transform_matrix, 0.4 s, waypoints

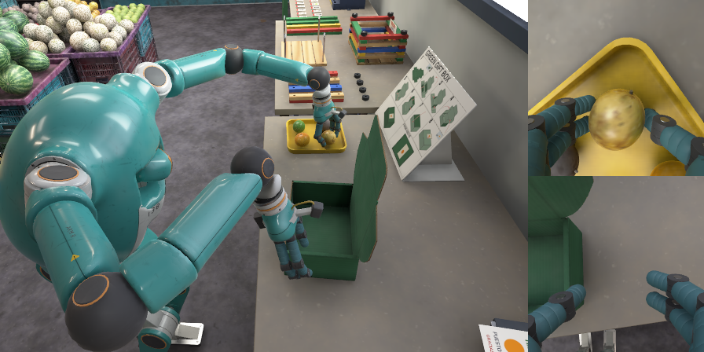R 526 -209 180, 37 1 -93, -1 -100 -1, 59, tips 0 -39 145, 12 38 147, -12 38 146. L 591 449 30, 20 8 -98, -56 -81 -18, 43, tips 0 32 145, 12 -27 146, -12 -28 147. Base. Camera 535 -711 790, -12 77 -63, 99 12 -4
right matrix: 0.927 -0.011 0.374 0.526 -0.015 -1.000 0.008 -0.209 0.374 -0.013 -0.927 0.180; gripper: 0.059; thumb: 0.000 -0.039 0.145; index: 0.012 0.038 0.147; middle: -0.012 0.038 0.146
left matrix: 0.807 -0.557 0.196 0.591 -0.579 -0.812 0.077 0.449 0.116 -0.176 -0.978 0.030; gripper: 0.043; thumb: 0.000 0.032 0.145; index: 0.012 -0.027 0.146; middle: -0.012 -0.028 0.147
base: 0.000 0.000 0.000

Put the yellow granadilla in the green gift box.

right matrix: 0.928 -0.008 0.372 0.527 -0.012 -1.000 0.009 -0.208 0.371 -0.012 -0.928 0.180
left matrix: 0.807 -0.557 0.196 0.592 -0.579 -0.812 0.077 0.439 0.116 -0.175 -0.978 0.080; gripper: 0.028; thumb: 0.000 0.023 0.144; index: 0.012 -0.021 0.145; middle: -0.012 -0.020 0.145
